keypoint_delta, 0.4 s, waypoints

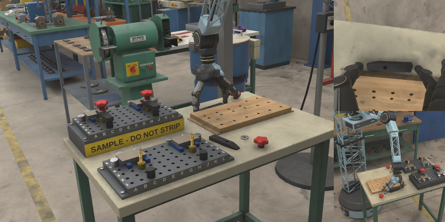R 156 547 1522, 5 100 -7, 84 0 55, 134, tips 0 -80 176, 30 124 157, 0 78 179, -30 124 157. Camera 570, -2 35 94, 100 6 0

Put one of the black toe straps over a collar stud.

R500509500495499498503499503t500500500i500500501m500500499r500500500
